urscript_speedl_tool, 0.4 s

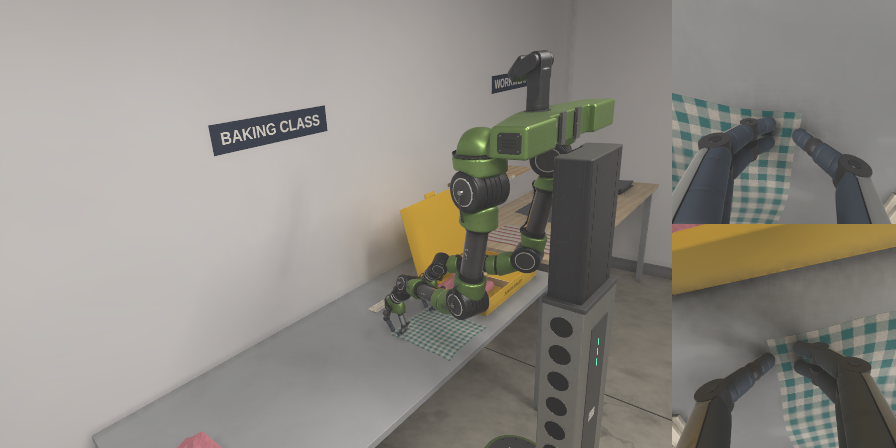R 308 1022 1759, -1 100 0, 62 1 -79, 19, tips 0 -18 145, 12 18 146, -12 18 146. L 143 1023 1594, 0 100 0, -76 0 65, 18, tips 0 18 146, 12 -17 146, -12 -17 147. Base. Camera 1040, -3 32 95, 99 10 0

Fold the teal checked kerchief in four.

speedl(in_tool([-0.002, 0.008, 0.002, 0.00, 0.00, 0.00]), a=5) # right
rq_move(239) # right
set_thumb([0.000, 0.011, 0.000]) # right
set_index([0.000, -0.011, 0.000]) # right
set_middle([0.000, -0.011, 0.000]) # right
speedl(in_tool([0.001, -0.006, 0.000, 0.00, 0.00, 0.00]), a=5) # left
rq_move(248) # left
set_thumb([0.000, -0.015, 0.000]) # left
set_index([0.000, 0.013, 0.000]) # left
set_middle([0.000, 0.014, 0.000]) # left
set_base([0.000, 0.000, 0.000])
